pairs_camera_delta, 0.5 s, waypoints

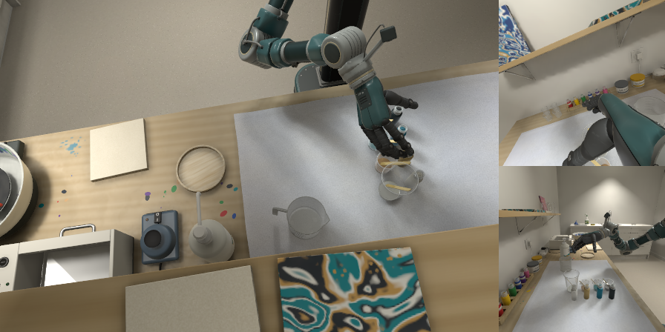R 342 -82 724, 86 40 31, -29 89 -36, 96, tips 15 -12 123, 21 106 124, 4 106 125, -13 107 122, -28 104 102. Camera 930, -11 -37 -92

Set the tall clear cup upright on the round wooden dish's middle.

position x=+11 y=+85 z=+63 rotation rx=-0.9 ry=-33.8 rz=+6.9
